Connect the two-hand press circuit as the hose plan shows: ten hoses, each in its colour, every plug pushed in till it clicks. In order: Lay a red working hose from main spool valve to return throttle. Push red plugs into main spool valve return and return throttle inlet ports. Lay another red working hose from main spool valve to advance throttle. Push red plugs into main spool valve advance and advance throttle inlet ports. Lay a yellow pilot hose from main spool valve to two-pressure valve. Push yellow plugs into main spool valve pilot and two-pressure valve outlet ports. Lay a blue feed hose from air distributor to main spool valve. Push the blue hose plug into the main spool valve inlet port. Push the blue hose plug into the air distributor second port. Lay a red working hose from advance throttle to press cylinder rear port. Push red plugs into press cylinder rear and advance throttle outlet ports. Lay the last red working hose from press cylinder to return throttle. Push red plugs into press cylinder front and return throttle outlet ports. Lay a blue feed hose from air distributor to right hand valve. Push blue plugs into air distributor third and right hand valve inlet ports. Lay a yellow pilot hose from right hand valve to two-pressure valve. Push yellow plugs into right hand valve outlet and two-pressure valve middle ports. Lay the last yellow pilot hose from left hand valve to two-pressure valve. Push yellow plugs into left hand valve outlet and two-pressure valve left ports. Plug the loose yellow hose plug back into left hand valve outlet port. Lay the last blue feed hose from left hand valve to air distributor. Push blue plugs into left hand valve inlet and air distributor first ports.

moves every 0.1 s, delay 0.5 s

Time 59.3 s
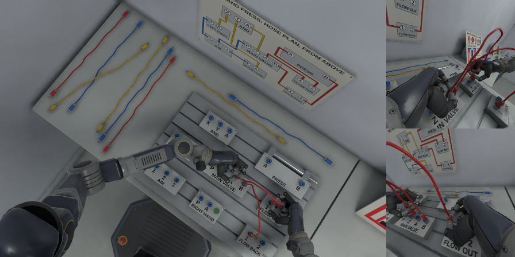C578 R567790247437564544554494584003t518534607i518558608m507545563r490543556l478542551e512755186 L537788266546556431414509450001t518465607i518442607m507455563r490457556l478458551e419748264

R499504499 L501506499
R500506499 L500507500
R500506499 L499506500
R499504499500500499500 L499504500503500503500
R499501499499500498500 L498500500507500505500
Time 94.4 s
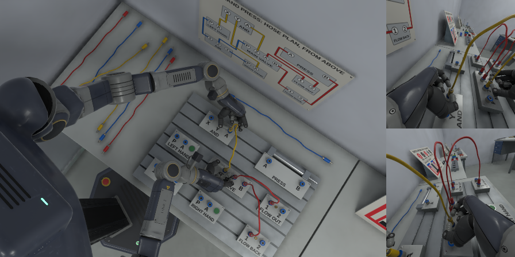C578 R529793274557568547564500423009t518530606i518564608m507543568r490541559l478540553e463754197 L533793310489568427401500515009t518470607i518436608m506457569r490459560l479461555e442739331

R500495499t500502500i501495500 Lt500499500i500505500
Ri501495500 Lt500499500i501505500
Rt500502500i501495499 Lt500498500i501505500
R499502500t500503500i500495499 L500502499t500497500i501505499
R499505499t500503500i500495499 L499504499t500497500i501505499
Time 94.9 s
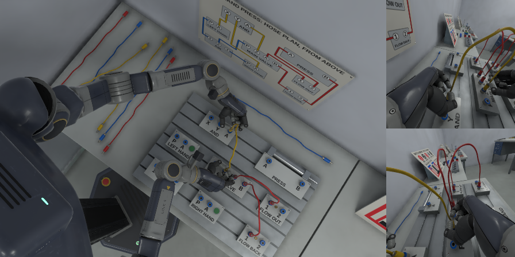C578 R529787275557568547564500423001t518534606i519558608m507543574r490540566l479539560e463754197 L533788309490568428401500515001t518465606i518441608m506457574r490460566l479461560e440739332

R499507499t500504500i501495499 L499506499t500496500i501505499
R500509499t500501499i501498499 L499508499t499500500i500501500
R500510499t500505497i501494496m500500498r500500498l500500498 L500510499501500501500t500496498i500504497m500500499r500500499l500500499
R500512498t500509495i501491494m500500497r500500497l500500497 L500511499t500492496i501508495m500500497r500500497l500500497
R501514498t500510496m500500497 L499512499t500491496i502509495l501500497
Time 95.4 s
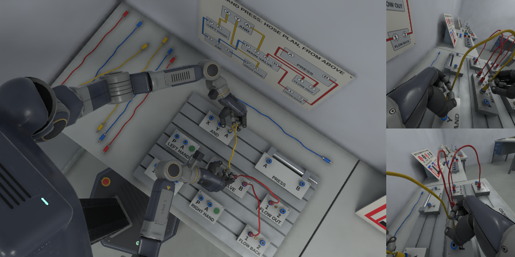C578 R529788275557568547564500423000t518537607i519552608m507543574r490540566l479539560e463754197 L533788309490568427401501515000t518463606i519447608m506457574r490460566l479461560e441739331

R501515499m500500497r500500497l501500497 L498514498m500500497r500500497
R501514500m500500497r500500497 L497514497m500500497r500500497l501499498
R501511501m500500497l501501498 L496514497m500500497l501500498
R500511499m500500497r500500497l500500498 L497513499m500500497r500500497l500500498
R500511497m500500497l500500498 L501510501m500500497r500500497l500500498
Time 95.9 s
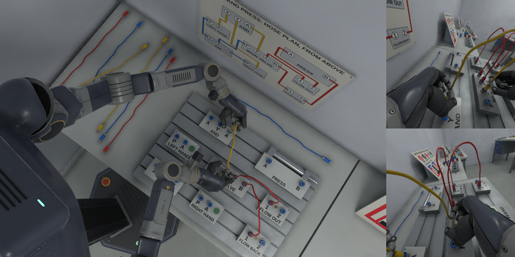C578 R529790275557567548564500423000t518537605i520551607m507543571r490540563l479539557e463754198 L534790309490568427401501515000t519462604i520449606m506457571r490460564l479461557e442738331

R499511495m500500497r500501497l500500498 L502510502m500500497l500500498
R499509494m500500497l500501498 L501508503i501507497m500500497r500499497l500499498
R499503496m500501498 L500502503t499495499i501504499m500499498r500499498
R499497498m500501498r499501499l500501499 L498495501r500498499l500499499e493501505
R499497500i501491495m500501499r499501499l500501499 L498495499t499494499m500499500
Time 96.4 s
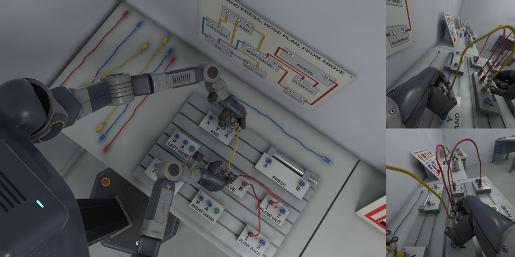C578 R530791275557567548564500423000t519537605i520551607m507543566r491540559l479539554e463754198 L534791308490568428401501515000t519462604i520450606m507456567r490460560l479460554e443738331

Rm500501499 Lt499493497i500506496m500500501
Rr500501499l500501499 Lt499492497i500507496
Lt499493497m500500499r500499499
Rr500501499 Lt499496499i500504498l500499499
hold
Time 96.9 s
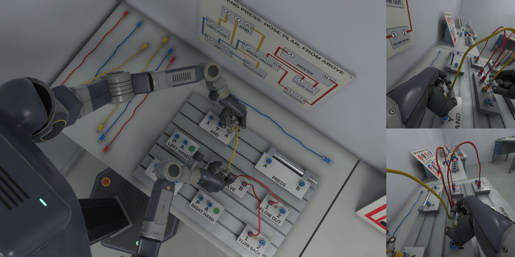C578 R529790275556568547564500423000t518537606i520552608m507544563r490541557l479541552e463754197 L534790309489569428401500515000t520462606i520450607m507456564r490458558l478459552e441739332

Lt499495498
hold
Lt500495498
hold
hold
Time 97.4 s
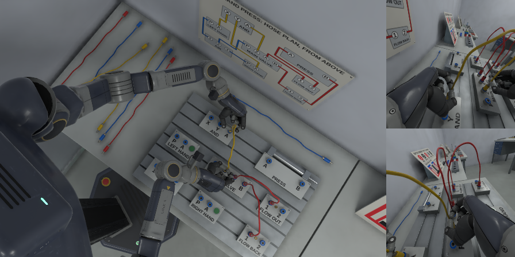C578 R529789274557568547564500423000t518537606i520552608m507545562r490543556l478542551e462754197 L533790309489568428401500515000t519462606i521450608m507455564r490457557l478458551e441739332

hold
hold
hold
Rt500507496i500493495m500500501r500500501l500500501 Lt500497498i500502497m500500501r500500501l501501501
Rt500500499i499502498m500499505r500498503l501499504 Lt499503500i499494499m500501505r500501502l501502503
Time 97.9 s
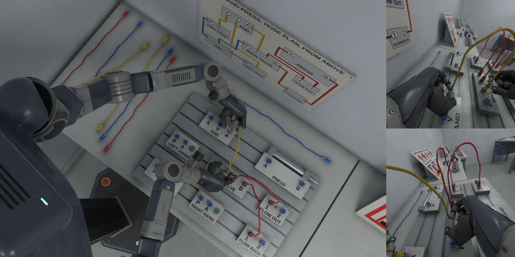C578 R529789274557568547564500423000t518537606i520552608m507545562r490543556l478542551e462754197 L533790309489568428401500515000t518462606i520449608m507455563r490457557l478458551e441739332

Rt500492501i499512500m500499507r500498505l501498507 Lt499509501i498487499m500501509r500501505l501502506
Rt499490501i498514500m500499510r500498508l500498504 Lt499511501i498486500r500502508l500501504
R500500499t499489501i498513501 Lt500509500i499489500
Rt499495500i499506500r500500504l500500502 Li499495500m500500502r500502503l500500502
Rt500499500r500500502 Lt500501499i500499500m500500502r500500502
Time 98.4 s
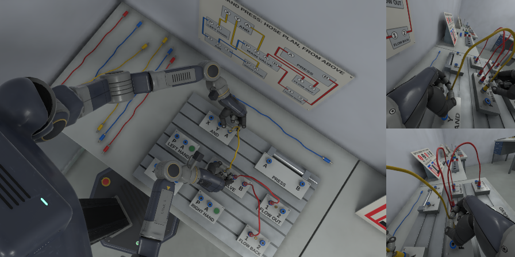C578 R529789274557568547564500423000t518537606i519552607m507545564r490542557l478542552e462754197 L533790309489568428401500515000t518462606i519447608m507456565r490458558l478459552e441738332

Lr500500501
Ri500499500r500500501l500500501 Ll500500502
hold
R497495497 L499495503
R493488494l501499501 L500488509
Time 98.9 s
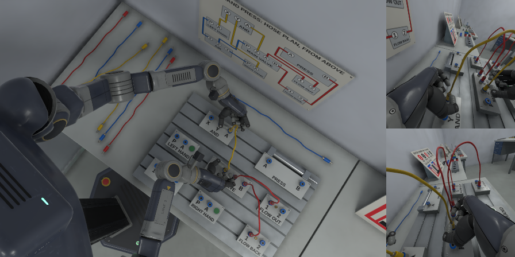C578 R529790274557568547564500423014t517526606i517567607m507544574r490540565l478540558e462754197 L534790309489568428401500515013t518473606i517433607m507457573r490460565l478460558e441739332

R489481492499499500500 L500482517501499500500
R488474490497498499500 L499479524504498502500
R487467490495494499500 L497476530507496504500
R487462491491490499500 L494472534509494505500
R488458493489489498500 L489467529510493505500
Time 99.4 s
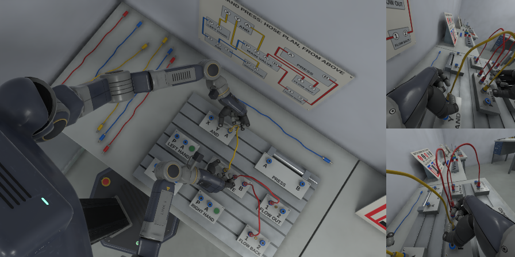C578 R528787273557568547564500423013t517527607i517567607m507544574r490540566l478539559e462754196 L534787311489568428401500515013t517473606i517433607m507457574r490460566l478460560e441738333

R490456495489488497500 L484460519510494505500e482493518
R492455498489488497500 L480457508510494506500
R494454502488488498500 L477456500511494506500
R496455506488488498500 L477456494511494506500
R498457508488488498500 L477457491510494506500
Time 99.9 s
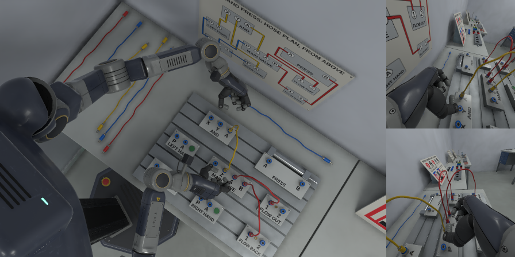C578 R521768269551573545573490433013t517527607i517567607m507544574r490540566l479539560e460753189 L531773327491577437400492505013t517473606i517433607m507457574r490460566l478460560e436735341

R500460509488488498500 L478460491510493506500
R500464509489487498500 L481463491510494506500e503482515
R500469508490489498500 L484468491509495506500e507480515
R500474506491491498500 L486474492508495505500e509483512
R499483504494494499500 L490483494505497503500
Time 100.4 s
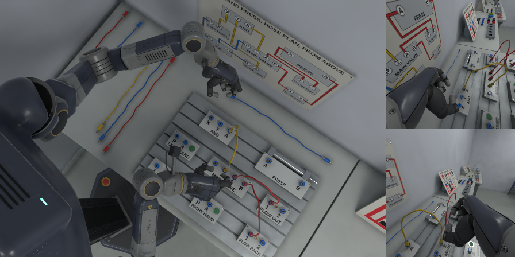C578 R518744270544581539586474456013t517527607i517567607m507544574r490540566l479539560e464754198 L519750329489587452402482489013t517473606i517433607m507457574r490460566l478460560e428731348

R499493501 L496492497
hold
hold
hold
hold
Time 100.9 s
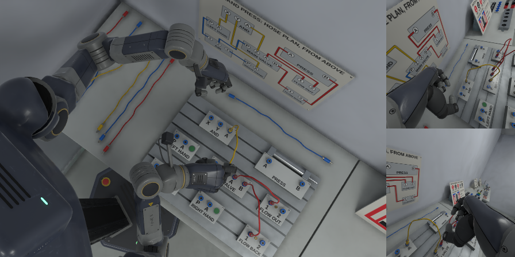C578 R518728274540586532591466478013t517527607i517567607m507544574r490540566l479539560e470754214 L511734326486593465406476476013t517473606i517433607m507457574r490460566l478460560e430723354

R500500499
L499499498
L499499498500500501500
hold
L500499498
hold
B501499500
B504494500
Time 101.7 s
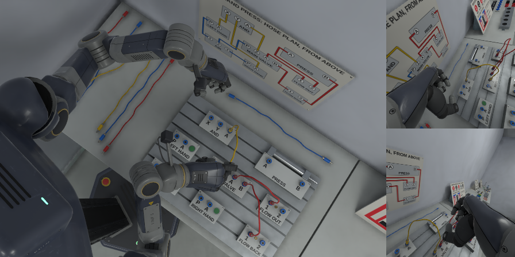C578 R518728275540586532591466478013t517527607i517567607m507544574r490540566l479539560e470754214 L511734326485593465406476476013t517473606i517433607m507457574r490460566l478460560e430723355

B511486500
B519476500
B525468500
B530461500
B535455500
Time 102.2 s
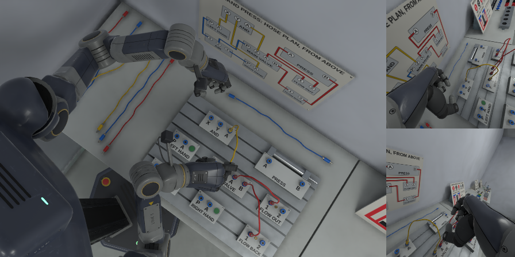C578 R518728275540586532591465478013t517527607i517567607m507544574r490540566l479539560e471754213 L511734325485592465406475476013t517473606i517433607m507457574r490460566l478460560e432722354

B537451500
B538450500
B538451500
B537453500
B534457500
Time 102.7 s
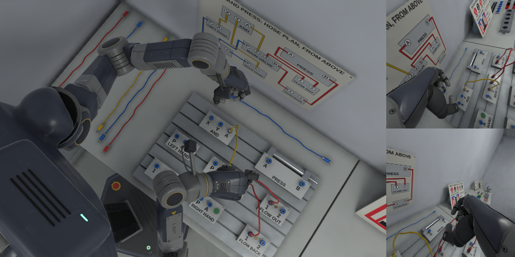C578 R538728266540586532591466478013t517527607i517567607m507544574r490540566l479539560e493754204 L531734317484592465406475476013t517473606i517433607m507457574r490460566l478460560e454722345

B529462499
B524469499
B517477500
L496499501500500499500 B510487501
R496499501
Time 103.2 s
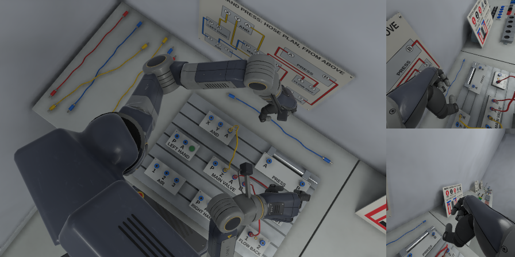C578 R570728253540586532591466478013t517527607i517567607m507544574r490540566l479539560e524754192 L563734304484592465406475476013t517473606i517433607m507457574r490460566l478460560e485723333

hold
hold
hold
L502500498
hold
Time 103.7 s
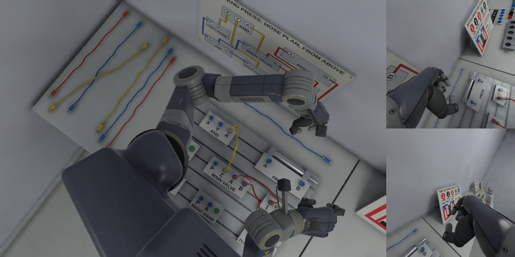C578 R586728247540586532591466478013t517527607i517567607m507544574r490540566l479539560e537754187 L579734297484593466406475476013t517473606i517433607m507457574r490460566l478460560e497723327

hold
hold
hold
hold
R505506505496496499500 L494504505504497502500
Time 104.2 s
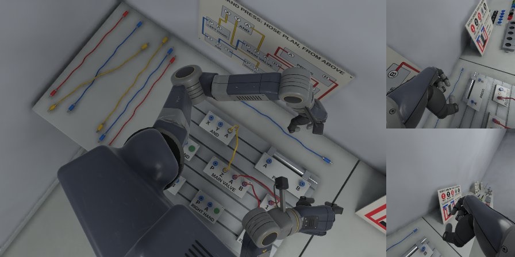C578 R585728248540586532591466478013t517527607i517567607m507544574r490540566l479539560e537754187 L577734299485592465406476476013t517473606i517433607m507457574r490460566l478460560e497723327

R511512512492491499500 L488510512509495504500
R514516516489488499500 L483514516511493506500
R516519519488487498500 L480516520512492507500
R519522522488487497500 L477518523513492507500
R521524524488486497500 L475520524514492507500e483500503
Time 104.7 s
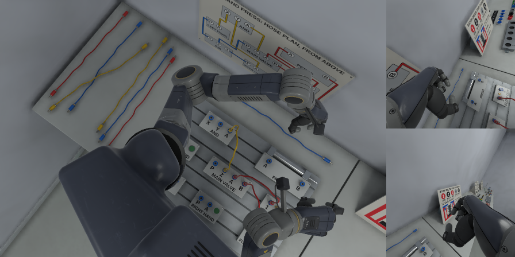C578 R585729248540586532591465479013t517527607i517567607m507544574r490540566l479539560e537754186 L577734299485593466406475475013t517473606i517433607m507457574r490460566l478460560e497723328

R521525525487486498500 L475521525514492507500e482500503
R521526526487486498500 L476521526514492507500e483501501
R522526526488486498500 L475521526514491508500e483501501
R522525525488486498500 L475521525514491508500
R521526523488486497500 L476522525513492507500
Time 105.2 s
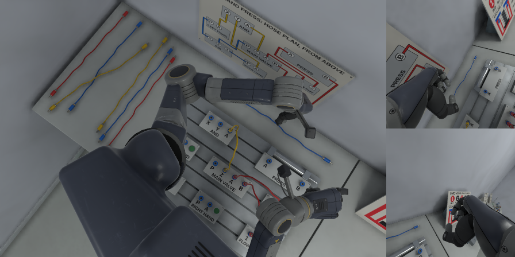C578 R595740258537591520592461509013t517527607i517567607m507544574r490540566l479539560e538754186 L566743311477596484414472457013t517473606i517433607m507457574r490460566l478460560e489723329

R520528522488486497500 L476523525513492507500
R519530520488486498500 L478525524514492507500
R517532518488486498500 L480528523514492507500e492501499
R516535515488486497500 L483531520514492507500e496502498
R515537512488486497500 L486534518514492507500e502505496
